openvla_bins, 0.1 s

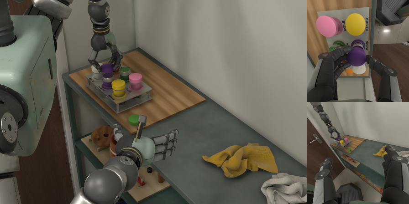R -21 83 1273, 21 -30 93, 96 23 -14, 126, tips 0 -75 145, 23 74 147, 0 74 147, -23 74 147. L -174 -133 1876, 6 80 60, -89 31 -34, 42, tips 0 27 144, 23 -23 145, 0 -33 147, -23 -23 146. Base. Camera 1122, -2 -81 -58

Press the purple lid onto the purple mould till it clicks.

128 128 128 128 128 128 255 128 128 128 128 128 128 128 128 128 128 128 128 128 132 131 128 128 128 56 128 128 128 128 128 128 128 128 128 128 128 128 128 128 128
